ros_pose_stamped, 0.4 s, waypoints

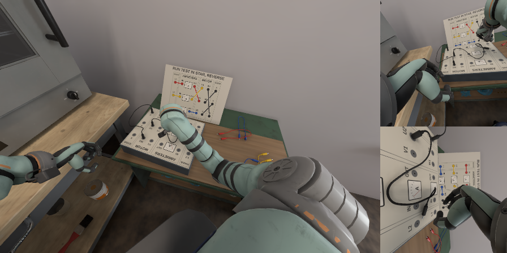R 458 -301 158, -21 -46 -87, 92 -39 -1, 11, tips 15 23 91, 14 56 91, 5 36 63. L 430 48 225, -20 -43 -88, -91 42 0, 11, tips 14 -22 90, 14 -57 92, 6 -36 62. Base. Head -36 41. Camera 143 -48 612, 50 -44 -75, -57 -81 9
right_pose: {position: {x: 0.4581, y: -0.3009, z: 0.1583}, orientation: {x: 0.806, y: 0.533, z: -0.220, w: 0.137}}
right_gripper: {position: 0.0109}
right_thumb: {thumb_x: 0.0146, thumb_y: 0.0227, thumb_z: 0.0907}
right_index: {index_x: 0.0144, index_y: 0.0561, index_z: 0.0914}
right_middle: {middle_x: 0.0048, middle_y: 0.0363, middle_z: 0.0627}
left_pose: {position: {x: 0.4304, y: 0.0478, z: 0.2246}, orientation: {x: 0.520, y: -0.818, z: 0.130, w: 0.206}}
left_gripper: {position: 0.0114}
left_thumb: {thumb_x: 0.0141, thumb_y: -0.0225, thumb_z: 0.0903}
left_index: {index_x: 0.0143, index_y: -0.0565, index_z: 0.0915}
left_middle: {middle_x: 0.0055, middle_y: -0.0365, middle_z: 0.0625}
base: {forward: 0.0000, left: 0.0000, turn_left: 0.000}
head: {pan: -0.620, tilt: 0.718}

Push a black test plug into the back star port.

right_pose: {position: {x: 0.4613, y: -0.2989, z: 0.1444}, orientation: {x: 0.835, y: 0.498, z: -0.203, w: 0.116}}
right_gripper: {position: 0.0114}
right_thumb: {thumb_x: 0.0144, thumb_y: 0.0219, thumb_z: 0.0907}
right_index: {index_x: 0.0144, index_y: 0.0560, index_z: 0.0914}
right_middle: {middle_x: 0.0048, middle_y: 0.0363, middle_z: 0.0626}
left_pose: {position: {x: 0.4303, y: 0.0477, z: 0.2246}, orientation: {x: 0.520, y: -0.818, z: 0.130, w: 0.206}}
left_gripper: {position: 0.0113}
left_thumb: {thumb_x: 0.0145, thumb_y: -0.0221, thumb_z: 0.0900}
left_index: {index_x: 0.0139, index_y: -0.0564, index_z: 0.0915}
left_middle: {middle_x: 0.0055, middle_y: -0.0365, middle_z: 0.0626}
head: {pan: -0.619, tilt: 0.718}
